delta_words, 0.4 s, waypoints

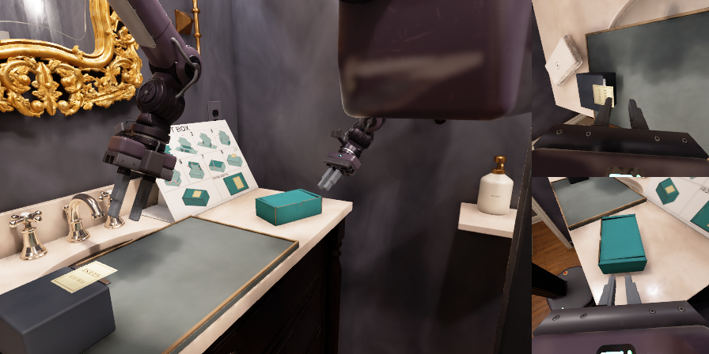R 179 274 965, -63 67 -39, -53 0 85, 16. L -251 186 520, -28 89 -35, 56 45 69, 29. Base. Camera 344, -1 24 97, 100 3 0

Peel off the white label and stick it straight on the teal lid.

R right 35 away 4 cw 3 L right 0 B500500532
